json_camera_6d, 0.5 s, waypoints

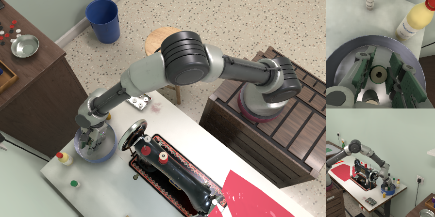R -293 148 1104, -32 69 65, -78 -58 23, 28. Camera 1138, 0 -37 -93
{"arm": {"position": [-0.293, 0.148, 1.104], "rotation": [-0.539, 0.436, -0.721, -0.780, -0.581, 0.232], "gripper": 0.028}}

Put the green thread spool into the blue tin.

{"arm": {"position": [-0.293, 0.149, 1.106], "rotation": [-0.539, 0.435, -0.721, -0.779, -0.582, 0.231], "gripper": 0.044}}
